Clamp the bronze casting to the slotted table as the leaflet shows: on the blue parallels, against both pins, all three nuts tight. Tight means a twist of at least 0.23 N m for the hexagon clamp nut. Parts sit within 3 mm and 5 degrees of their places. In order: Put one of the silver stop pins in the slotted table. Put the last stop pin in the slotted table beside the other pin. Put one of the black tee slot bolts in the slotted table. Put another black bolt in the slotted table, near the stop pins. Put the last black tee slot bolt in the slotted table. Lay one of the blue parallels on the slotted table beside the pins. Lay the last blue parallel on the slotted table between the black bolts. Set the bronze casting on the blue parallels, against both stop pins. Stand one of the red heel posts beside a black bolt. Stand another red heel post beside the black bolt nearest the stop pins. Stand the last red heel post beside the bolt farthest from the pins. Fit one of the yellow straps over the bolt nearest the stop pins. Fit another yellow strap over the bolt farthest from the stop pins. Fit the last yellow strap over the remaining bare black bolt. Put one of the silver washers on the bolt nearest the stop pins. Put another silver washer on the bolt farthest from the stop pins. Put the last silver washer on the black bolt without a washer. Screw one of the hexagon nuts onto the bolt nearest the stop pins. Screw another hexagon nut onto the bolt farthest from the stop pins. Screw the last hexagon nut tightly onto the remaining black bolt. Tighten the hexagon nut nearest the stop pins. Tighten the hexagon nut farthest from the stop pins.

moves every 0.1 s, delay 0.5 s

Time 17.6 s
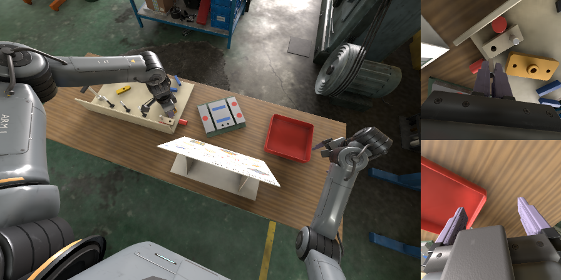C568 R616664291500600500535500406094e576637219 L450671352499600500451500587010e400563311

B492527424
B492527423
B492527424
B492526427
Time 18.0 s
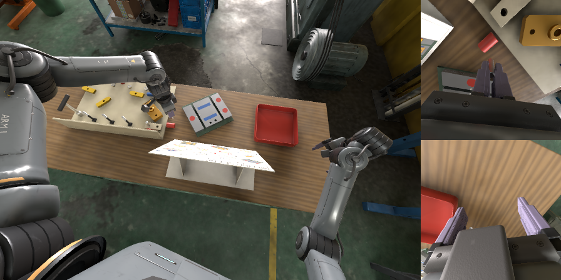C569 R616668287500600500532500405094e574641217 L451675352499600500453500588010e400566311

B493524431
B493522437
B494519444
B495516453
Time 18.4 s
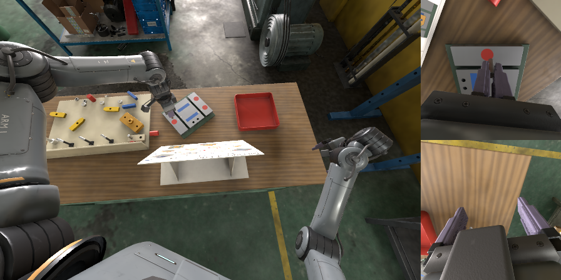C568 R620665292500600500536500407094e580638217 L453672349499600500449500586010e405564309

B495513463
B496509474
B498505484
hold
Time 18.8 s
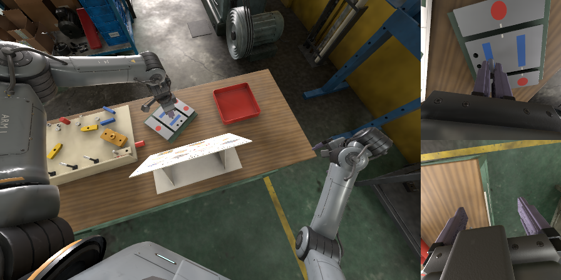C569 R620666284500600501533501406094e578639213 L454673347499600500452500588010e403564306

hold
hold
hold
hold
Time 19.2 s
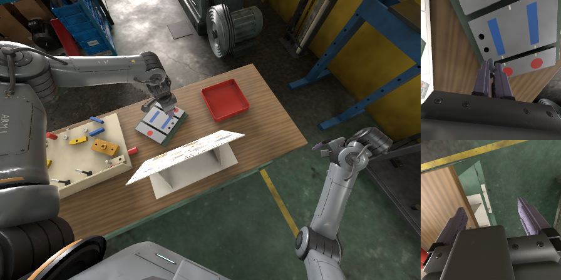C569 R618666290500600500535500406094e578638217 L451672349499600500450500587010e402564309

L498500496
L495501491
L494501489500499499500
L495501490
hold
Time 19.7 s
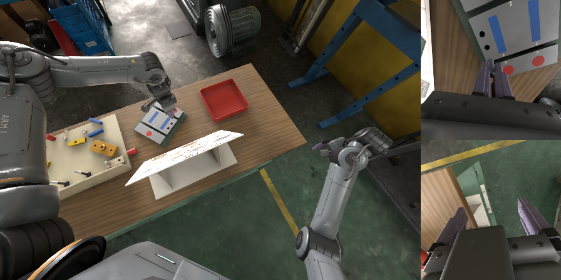C569 R618666291500600500536500407094e578638217 L450672349499600500450500586010e402564308

hold
hold
L499507499
L499515498
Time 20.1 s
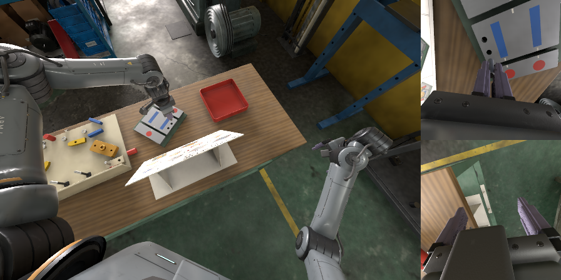C569 R618666291500600500536500407094e578638217 L449673346500600500449500586010e399564307

L500515498
L500511500
L500509500
L500509500
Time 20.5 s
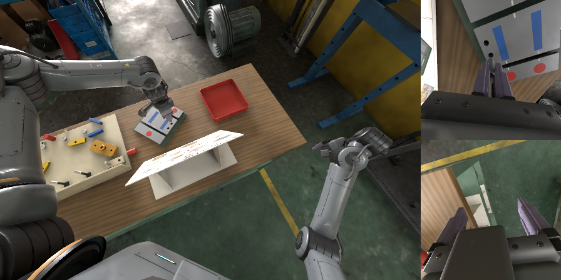C569 R618666291500600500536500407094e578638217 L448673344500600500449500586010e397564307

L500510499
L500511499
L500507499
hold
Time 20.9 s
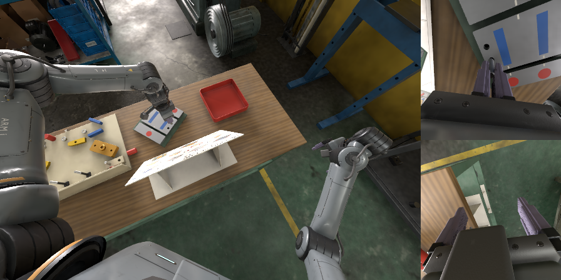C569 R618666291500600500536500407094e578638217 L448679344500600500449500586010e399567307

hold
L500501499499500500510
hold
hold
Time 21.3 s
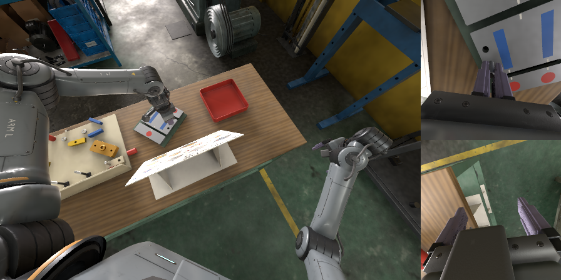C569 R618666291500600500536500407094e578638217 L448683344500600501449500586010e400570307

hold
L500500500
hold
L500498501
L500492500
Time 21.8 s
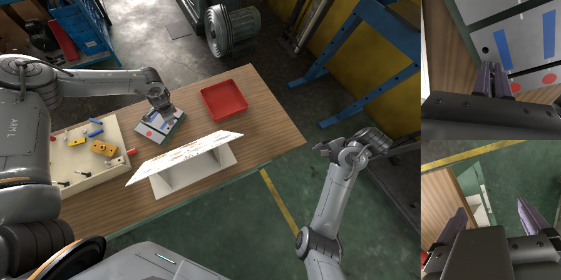C569 R618666291500600500536500407094e578638217 L448683344500600500449500586010e400570308

L499485499e496489500
L494481496
L486481490500499500500
L475488480
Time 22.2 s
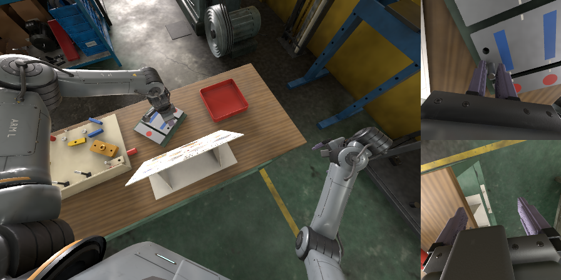C569 R618666291500600500536500407094e578638217 L448684344500600500449500586020e400570308

L465495472500498500500e457504477
L460498468500497500500
L459498468500497500500
L460498469500497500500
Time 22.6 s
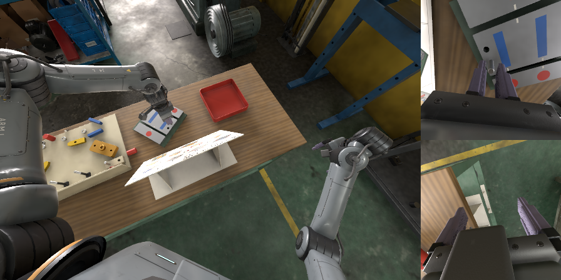C569 R618665291500600500536500407094e578638217 L446677342500600500449500586020e397566307

L460499468500497500500
L460499467499497501500
L459498468499496501500
L460498469500496500500
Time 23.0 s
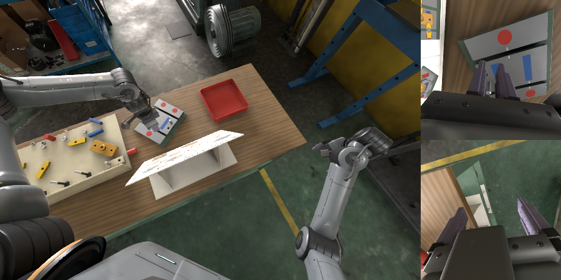C569 R618666291500600500536500407094e578638217 L431674330500600500446500584020e380567297

L459498468500497500500
L460498467500497500500
L460498468500497500500
L461499469500497500500
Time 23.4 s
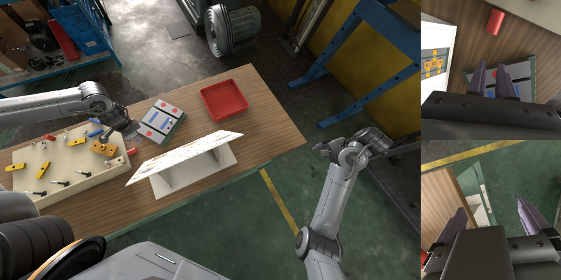C569 R618666291500600500536500407094e578638217 L413673315500600500442500581020e363568280

L463499471
L472499478499499500500
L483499487500499500500
L492500495500499501500
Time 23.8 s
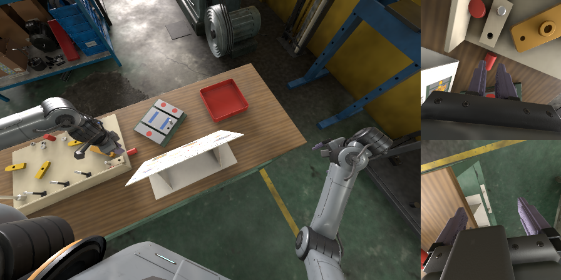C569 R618666291500600500536500407094e578638217 L397672303500600500438500578020e351571256

L498500498
hold
hold
L501508501e500505502
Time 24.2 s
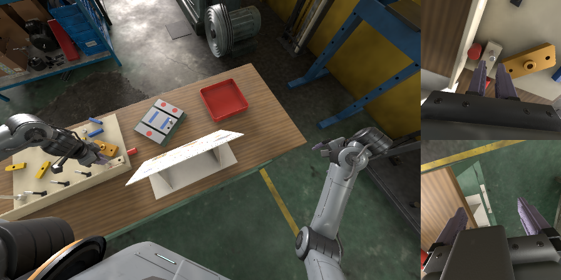C569 R618666291500600500536500407094e578638217 L381672290501600500436500576020e347571235

L501515502e500504506
L501515501
L500513500
L500512500
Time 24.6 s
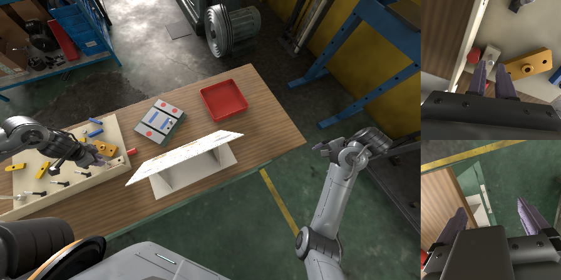C569 R618666291500600500536500407094e578638217 L380672289500600500435500576020e346571232

L500512500
L500511500
L500509500
L500505500
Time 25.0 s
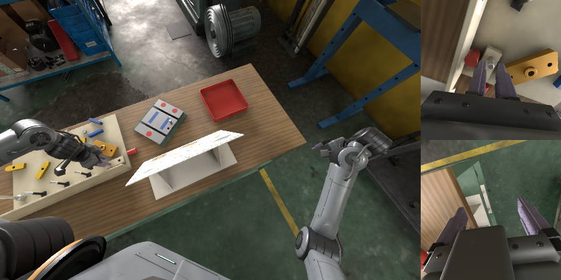C569 R618666291500600500536500407094e578638217 L380677289500600500435500576020e347572235

hold
hold
L500500500500500500480
hold
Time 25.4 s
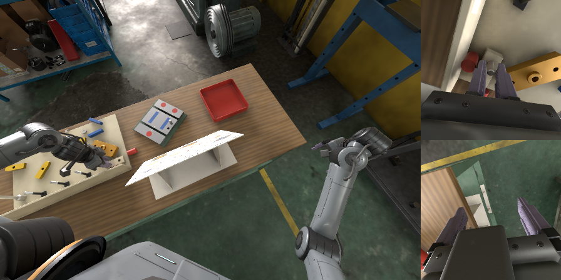C569 R618666291500600500536500407094e578638217 L380682289500600500435500576020e347572238

hold
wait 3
L500499500
L500493500
L500487500
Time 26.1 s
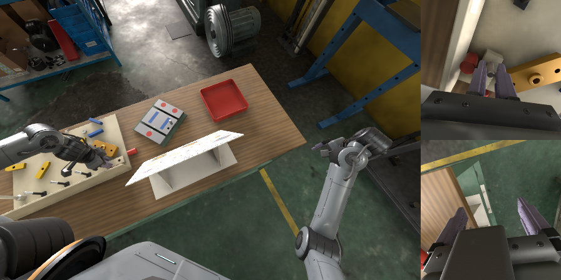C569 R618666291500600500536500407094e578638217 L380683289500600500435500576014e347572239

L501482500
L504481503e499502493
L513488510
L524495518
L534498525
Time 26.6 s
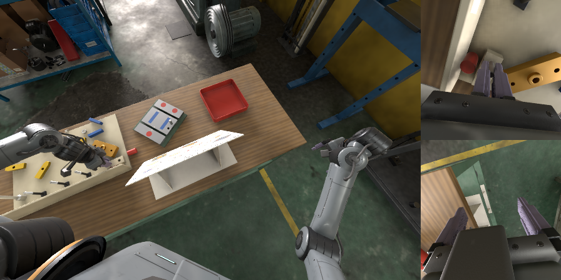C569 R618666291500600500536500407094e578638217 L380682290500600500435500576011e347572238

L539498529
L541498531
L542498531
L542499531
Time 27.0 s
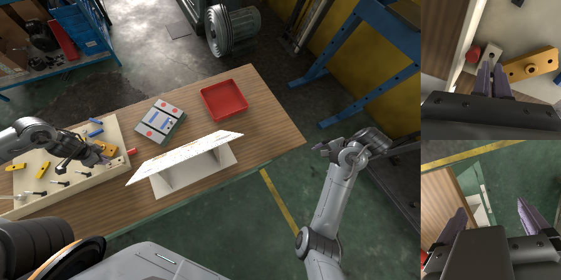C569 R618666291500600500536500407094e578638217 L383675291500600500435500576011e347572237

L541499530
L541498530
L542498531e533493543
L541498531
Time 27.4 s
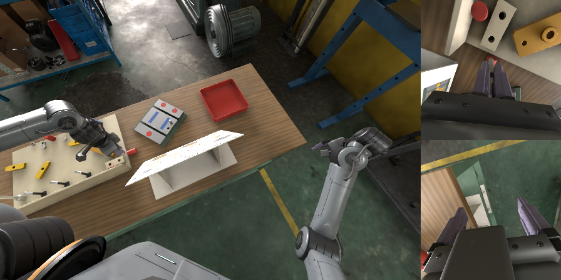C569 R618666291500600500536500407094e578638217 L399674303499600500435500576011e352570259

L541497531
L540499529
L537499527
L528498521
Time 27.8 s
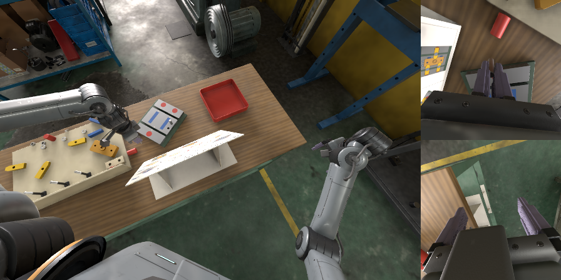C569 R618666291500600500536500407094e578638217 L417674317500600500435500576011e364569281

L518499513
L508500506
hold
hold
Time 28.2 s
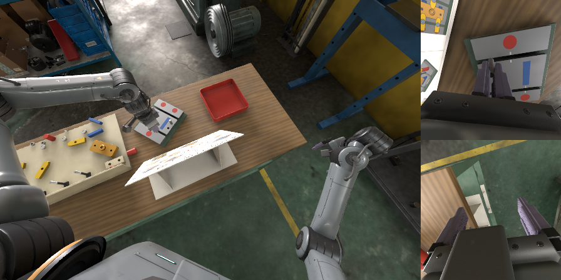C569 R618665291500600500536500407094e578638217 L435673331499600500435500576011e381567298

hold
hold
L500507500
L500514501e504502501
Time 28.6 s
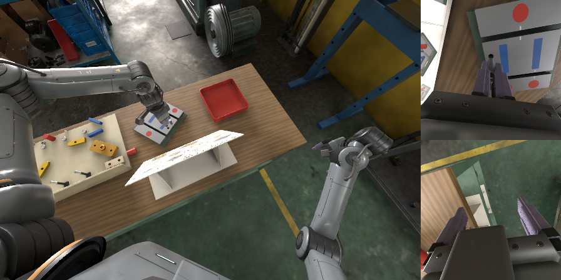C569 R618665291500600500536500407094e578638217 L444672337499600500435500576011e390568303

L500515501
L501511501
L500509500
L499508500
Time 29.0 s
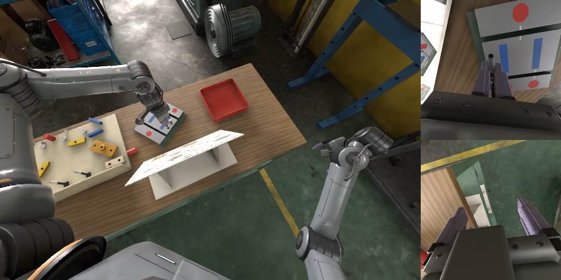C569 R618665291500600500536500407094e578638217 L444673337500600500435500576011e390568303

L500510500
L500511500
L500507500
hold
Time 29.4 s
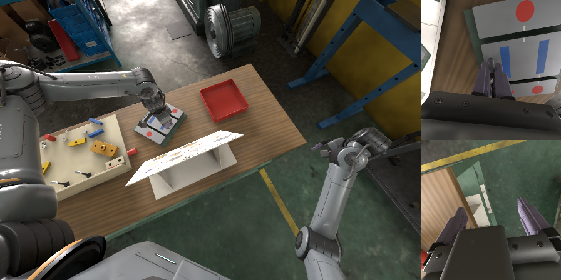C569 R618666291500600500536500407094e578638216 L444680337500600500435500576011e392570304

hold
L500500500500500500511
hold
hold
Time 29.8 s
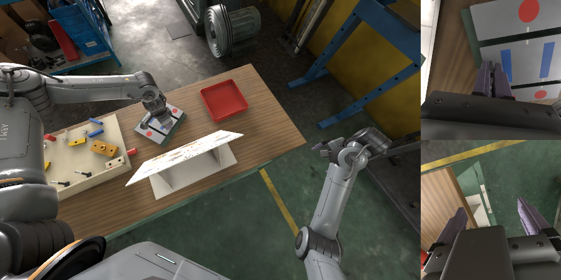C569 R618666291500600500536500407094e578638217 L444684338500600500435500576011e393573304

hold
L500498500
L500491500
L498483499
L491480494
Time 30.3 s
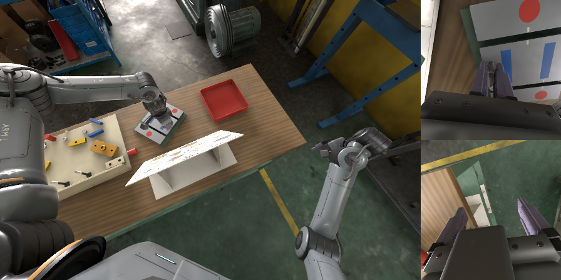C569 R618666291500600500536500407094e578638217 L444684338500600500435500576021e393573305

L481481487500501500500
L468487479500502500500
L458493473500503500500
L454495470500504500500
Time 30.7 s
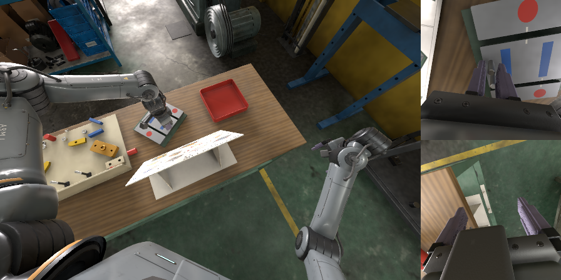C569 R618666291500600500536500407094e578638217 L444681337500600500435500576022e393572304

L454494469499504500500
L455494469499504500500
L455495470500504500500
L454495470500504500500
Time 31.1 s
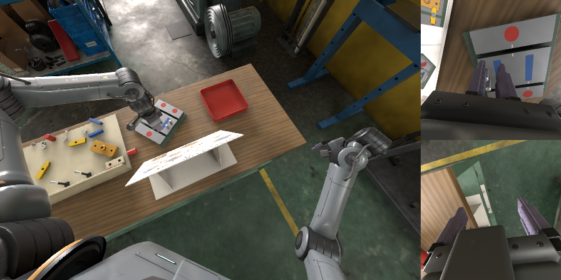C569 R618666291500600500536500407094e578638216 L434674330500600500437499577022e382569298

L454495469500505500500e472507443
L455495469500505500500e476509441
L455495469499504500500e482507443
L455494470499504500500e486498444
